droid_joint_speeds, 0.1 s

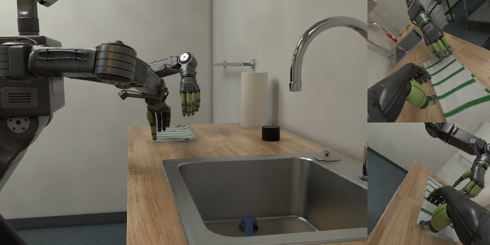R joints 89 37 -104 108 95 -27 -15, 425 17 939, 4 21 -98, 17 96 22, 57, tips 14 10 124, 21 82 125, 4 82 125, -13 82 122, -28 84 110. L joints 75 30 -60 65 103 -88 -64, 553 143 994, -1 -1 -100, 11 99 -1, 45, tips 15 -17 124, 21 -77 125, 4 -77 126, -12 -78 122, -28 -80 109. Torso joints 432. Camera 341 -1313 1174, 14 98 -15, 99 -14 -1

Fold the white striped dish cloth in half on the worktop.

[0.32, 0.00, -0.28, 0.29, -1.27, 0.10, 1.79, 0.32, 0.009, 0.026, 0.002, 0.000, 0.000, 0.000, 0.000, 0.000, 0.000, 0.000, 0.000, 0.000, -0.002, 0.011, 0.000, 0.00, 0.00, 0.00, 0.01, 0.00, 0.00, 0.01, 0.53, 0.000, 0.000, 0.000, 0.000, 0.000, 0.000, 0.000, 0.000, 0.000, 0.000, 0.000, 0.000, 0.000, 0.000, 0.000, 0.000]
